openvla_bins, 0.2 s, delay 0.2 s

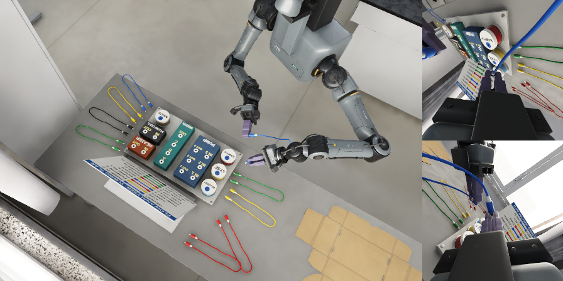R 151 -26 1448, -18 89 -43, -38 -46 -80, 4. L 174 88 1434, -79 21 58, 38 90 20, 11. Base. Camera 2249, 4 -42 -91

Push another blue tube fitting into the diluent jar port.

112 123 122 124 155 113 1 118 123 105 173 122 89 1 128 128 128
